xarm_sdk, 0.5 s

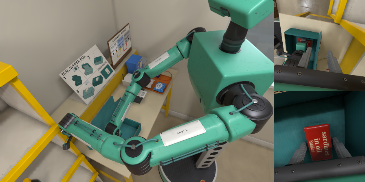R 623 40 878, 1 1 -100, 49 87 1, 69. L 755 109 1134, -6 -12 -99, 87 -49 0, 40. Base. Camera 446 530 1931, 0 -69 -73, -100 7 -6
right.set_servo_cartesian([622.8, 39.9, 878.1, 179.6, 0.2, 150.6])
right.set_gripper_position(530)
left.set_servo_cartesian([754.9, 109.4, 1133.7, 179.8, 7.5, 60.3])
left.set_gripper_position(307)
base.move(0.0, 0.0, 0.0)

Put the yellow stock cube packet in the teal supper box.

right.set_servo_cartesian([623.0, 41.3, 910.4, 179.3, 0.3, 150.7])
left.set_servo_cartesian([754.8, 109.4, 1133.9, 179.8, 7.4, 60.3])
base.move(-0.1, 0.0, 0.0)
